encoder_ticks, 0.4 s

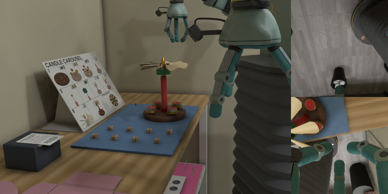R joints 69 103 -45 104 -138 147 -76, 250 -584 317, 0 0 -100, -93 -37 0, 28, tips 0 -22 146, 19 11 146, -19 11 146. L joints 91 64 -71 132 -124 132 -68, 348 289 255, 0 0 -100, 0 -100 0, 142, tips 0 82 147, 71 -41 147, -71 -41 147. Torso joints 426. Base. Camera 590 781 389, -13 -96 -23, -99 15 -4
2830,3220,1538,3232,477,3722,1187,28,0,-22,146,19,11,146,-19,11,146,3088,2773,1240,3550,640,3546,1276,142,0,82,147,71,-41,147,-71,-41,147,426,0,0,2048

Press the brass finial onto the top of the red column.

done
